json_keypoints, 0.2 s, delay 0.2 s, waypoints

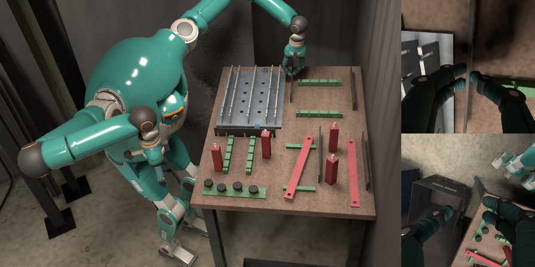R 310 -322 258, 0 0 -100, -68 73 0, 39, tips 0 -29 146, 12 27 147, -12 27 147. L 384 532 50, -10 -3 -99, 94 34 -11, 2, tips 0 10 147, 12 -9 147, -12 -9 147. Base. Camera 977 -945 1267, -44 57 -69, 86 50 -14
{"right": {"points": [309.6, -321.6, 378.1, 329.8, -343.6, 258.2, 289.7, -300.2, 258.0], "thumb": [0.0, -28.8, 145.6], "index": [11.5, 27.4, 146.7], "middle": [-11.5, 27.4, 146.7]}, "left": {"points": [396.5, 536.6, 169.2, 394.5, 536.1, 48.7, 374.1, 528.8, 51.1], "thumb": [0.0, 9.8, 146.6], "index": [11.5, -9.1, 147.3], "middle": [-11.5, -9.0, 147.2]}, "base": [0.0, 0.0, 0.000]}

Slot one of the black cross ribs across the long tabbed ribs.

{"right": {"points": [309.1, -321.4, 377.8, 329.5, -343.5, 257.9, 289.1, -299.9, 257.7], "thumb": [0.0, -29.2, 145.8], "index": [11.5, 27.7, 146.8], "middle": [-11.5, 27.7, 146.8]}, "left": {"points": [395.6, 536.9, 194.3, 394.4, 536.2, 73.9, 375.3, 529.5, 75.8], "thumb": [0.0, -23.5, 122.8], "index": [11.5, 17.5, 131.8], "middle": [-11.5, 16.6, 132.3]}, "base": [0.1, -0.1, 0.000]}
